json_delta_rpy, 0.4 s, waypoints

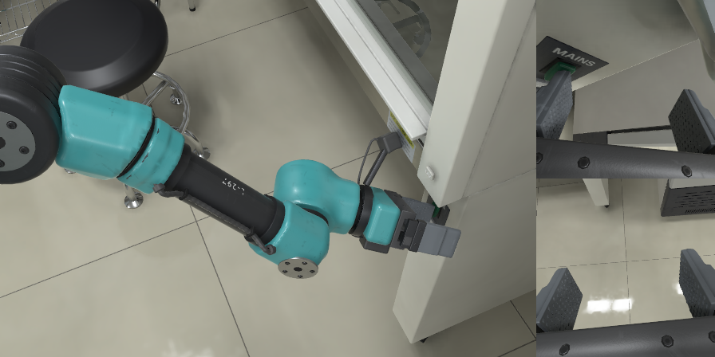R 518 -34 784, 72 26 -64, 39 -92 6, 94. L 954 257 683, 94 -17 -31, 8 -75 66, 93. Camera 765 -130 1444, -4 54 -84, 100 -4 -8

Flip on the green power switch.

{"right": {"position": {"x": 0.1, "y": 0.1, "z": -0.1}}, "left": {"position": {"x": -4.1, "y": -1.2, "z": -3.1}, "rotation": {"roll": -0.3, "pitch": -0.1, "yaw": -0.4}, "grip": 1.00}}
